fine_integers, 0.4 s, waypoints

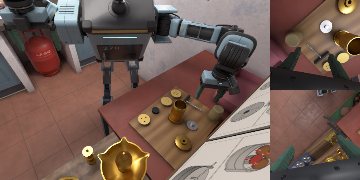R 410 -283 323, 0 0 -100, 0 100 0, 110. L 532 347 143, 1 -1 -100, -24 -97 1, 70. Base. Camera 911 -22 628, -67 11 -74, 11 99 5
41021,-28316,32322,-2,31405,13,11000,53185,34664,14326,31061,-3801,121,6983,0,0,0

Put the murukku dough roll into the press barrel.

41047,-28302,32305,-1,31412,-1,11000,55462,42019,11927,31302,2040,114,6983,-2,9,2
